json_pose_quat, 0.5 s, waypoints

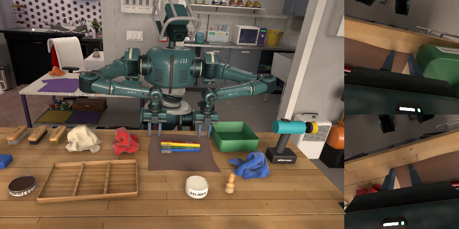R 321 -75 13, 0 0 -100, 1 100 0, 36. L 319 174 13, 0 0 -100, 0 100 0, 36. Base. Camera 1350 -55 604, -90 5 -43, 3 100 6
{"right": {"position": [0.321, -0.075, 0.013], "rotation": [0.001, 0.005, 1.000, 0.000], "gripper": 0.036}, "left": {"position": [0.319, 0.174, 0.013], "rotation": [0.000, -0.001, -1.000, 0.001], "gripper": 0.036}, "base": [0.000, 0.000, 0.000]}

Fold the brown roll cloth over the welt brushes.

{"right": {"position": [0.321, -0.075, 0.011], "rotation": [0.001, 0.005, 1.000, -0.001], "gripper": 0.032}, "left": {"position": [0.319, 0.173, 0.010], "rotation": [0.004, -0.004, -1.000, 0.001], "gripper": 0.032}}
